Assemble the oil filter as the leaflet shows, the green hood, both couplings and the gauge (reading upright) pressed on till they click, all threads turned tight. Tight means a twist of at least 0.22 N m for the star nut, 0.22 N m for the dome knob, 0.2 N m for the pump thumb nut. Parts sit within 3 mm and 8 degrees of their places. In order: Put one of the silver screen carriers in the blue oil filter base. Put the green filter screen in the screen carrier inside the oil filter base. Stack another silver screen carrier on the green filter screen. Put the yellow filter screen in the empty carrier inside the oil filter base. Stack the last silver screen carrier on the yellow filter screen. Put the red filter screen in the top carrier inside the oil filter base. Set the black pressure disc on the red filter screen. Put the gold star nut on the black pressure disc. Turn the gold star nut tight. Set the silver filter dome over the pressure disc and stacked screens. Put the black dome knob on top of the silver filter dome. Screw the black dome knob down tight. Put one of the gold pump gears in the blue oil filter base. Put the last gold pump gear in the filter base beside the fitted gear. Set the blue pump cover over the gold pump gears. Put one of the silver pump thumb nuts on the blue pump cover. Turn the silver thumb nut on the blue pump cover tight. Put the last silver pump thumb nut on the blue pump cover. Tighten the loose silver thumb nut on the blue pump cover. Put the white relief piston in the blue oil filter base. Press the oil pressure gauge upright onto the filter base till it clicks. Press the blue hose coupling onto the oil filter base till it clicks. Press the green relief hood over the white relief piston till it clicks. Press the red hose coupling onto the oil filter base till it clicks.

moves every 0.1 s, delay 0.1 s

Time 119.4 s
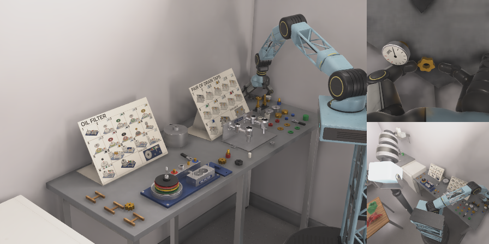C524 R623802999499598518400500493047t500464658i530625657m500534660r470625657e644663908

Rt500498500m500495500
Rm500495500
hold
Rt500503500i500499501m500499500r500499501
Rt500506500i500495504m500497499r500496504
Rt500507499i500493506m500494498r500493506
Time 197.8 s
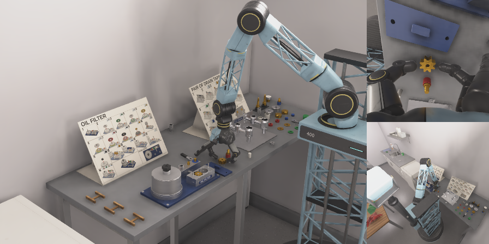C524 R550801801500600500415500553048t500463658i530624657m500534660r470624657e573621774

hold
hold
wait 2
Rt500503500m500496500
Rt500505500m500495500
Rm500495500
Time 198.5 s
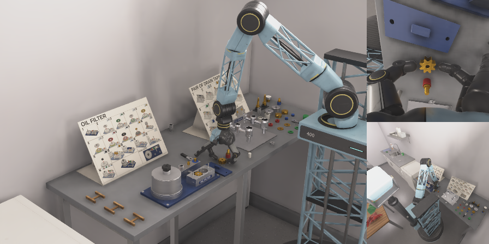C524 R550801801500600500415500553047t500463658i530624657m500534660r470624657e573621775

Rt500503500m500495500
Rt500504500m500495500
Rt500505500m500495500
Rt500505500m500495500
Rt500504500m500495500
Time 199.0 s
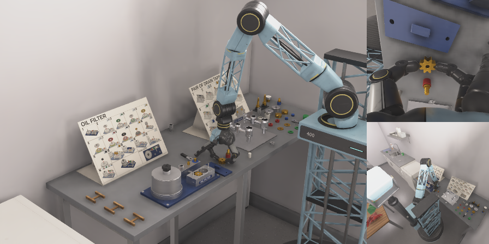C524 R550801801500600500415500553034t500469658i530624657m500526660r470624657e573621775

Rt500500499m500497499
Rt500503497i500495504m500492496r500495504
Rt500506496i500493506m500488493r500493506
Rt500506497i500492506m500490495r500493506
Rt500506498i500492506m500491496r500492506
Ri500492506m500491497r500492506
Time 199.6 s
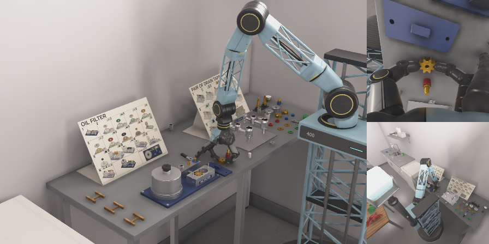C524 R550801801500600500415500553030t500471658i530619662m500524660r470619662e573621775

R500496500i500492505r500492506
R500488500500499500500i500492505r500492505
R500478499500491500500i500492505m500491496r500492505
R499469497500479500500i500492505r500492505e518477485
R498465493500468500500i500492504m500490495r500492505e523474485
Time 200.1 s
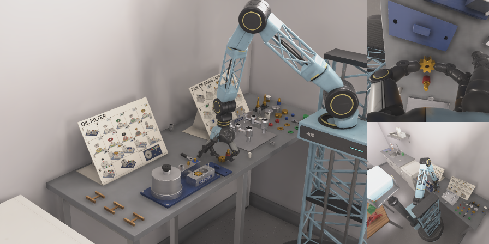C524 R550797801500600500413500549030t500471658i530607669m500524660r470607670e576618773

R496464489500460500500t500507497i500492504m500488494e525474487
R494467485500456500500t500509496i500493504m500486493r500496502
R491472482500456500500t500510496i500495503m500484492r500499500
R489478479500456500500t500511495m500482491
R488481478500456500500t500512494m500480490r500499500
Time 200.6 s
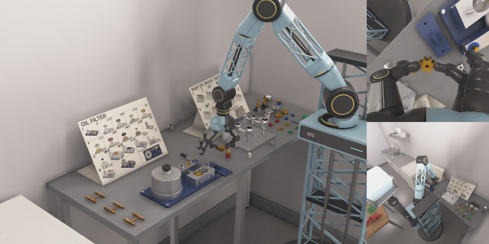C524 R548780795499600500402499482030t500471658i530596676m500524660r470599675e588605768

R487485477500456500500r500497501
R486488476500456500500t500514494r500496501
R485492475500457500500r500497501
R484494475500457500500
R484496475500456500500
